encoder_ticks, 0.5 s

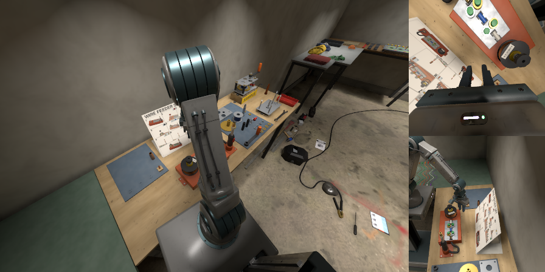R joints 1 21 -16 115 8 45 98, 486 -109 203, 0 0 -100, -87 49 0, 22. Torso joints 593. Base. Camera -10 107 764, 57 -36 -73, -54 -84 0
2055,2284,1862,3358,2136,2560,3161,22,593,0,0,2048

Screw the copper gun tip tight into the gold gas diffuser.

1970,2313,1943,3384,2106,2498,3087,22,593,0,0,2048
